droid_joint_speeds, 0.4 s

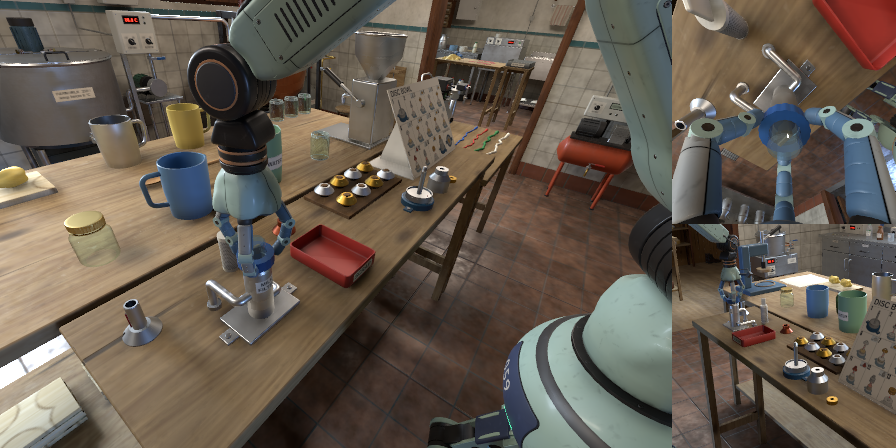R joints -3 26 94 0 53 -169, 510 32 136, -1 0 -100, -99 13 1, 51, tips 0 -34 146, 30 17 146, -28 17 146. Torso joints 288. Base. Camera 287 354 457, 23 -79 -56, -95 -32 6

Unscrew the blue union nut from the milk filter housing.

[0.00, 0.01, 0.00, 0.00, -0.01, 0.49, 0.57, 0.000, -0.056, 0.015, 0.065, 0.042, 0.024, -0.064, 0.033, 0.024, 0.000, 0.000, 0.000, 0.000]
